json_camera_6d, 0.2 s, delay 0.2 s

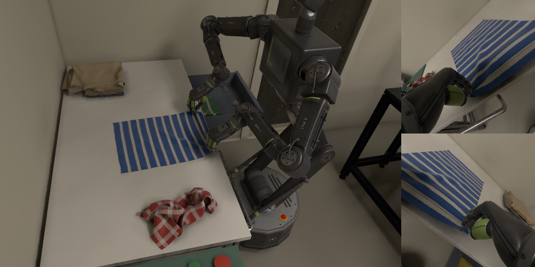R -21 -114 1521, -13 76 64, -93 13 -34, 0, tips 15 56 117, 24 52 124, 4 59 127, -13 54 122, -28 55 109. L 58 56 1337, -14 75 64, 97 -3 24, 0, tips 19 -54 118, 20 -62 127, 4 -52 124, -13 -53 122, -28 -55 109. Base. Camera 1759, 6 -75 -66
{"right": {"position": [-0.021, -0.114, 1.521], "rotation": [0.337, 0.642, -0.689, -0.933, 0.128, -0.338], "gripper": 0.000, "thumb": [0.015, 0.056, 0.117], "index": [0.024, 0.052, 0.124], "middle": [0.004, 0.059, 0.127], "ring": [-0.013, 0.054, 0.122], "little": [-0.028, 0.055, 0.109]}, "left": {"position": [0.058, 0.056, 1.337], "rotation": [-0.205, -0.656, 0.726, 0.969, -0.032, 0.244], "gripper": 0.000, "thumb": [0.019, -0.054, 0.118], "index": [0.020, -0.062, 0.127], "middle": [0.004, -0.052, 0.124], "ring": [-0.013, -0.053, 0.122], "little": [-0.028, -0.055, 0.109]}, "base": [0.000, 0.000, 0.000]}

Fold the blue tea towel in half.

{"right": {"position": [-0.018, -0.116, 1.521], "rotation": [0.337, 0.642, -0.689, -0.933, 0.127, -0.337], "gripper": 0.031, "thumb": [0.016, 0.021, 0.126], "index": [0.020, 0.069, 0.126], "middle": [0.004, 0.066, 0.125], "ring": [-0.013, 0.066, 0.122], "little": [-0.028, 0.068, 0.109]}, "left": {"position": [0.061, 0.054, 1.337], "rotation": [-0.206, -0.656, 0.727, 0.969, -0.033, 0.244], "gripper": 0.027, "thumb": [0.014, -0.023, 0.125], "index": [0.021, -0.066, 0.125], "middle": [0.004, -0.068, 0.125], "ring": [-0.013, -0.066, 0.122], "little": [-0.028, -0.068, 0.109]}, "base": [0.000, 0.000, 0.000]}
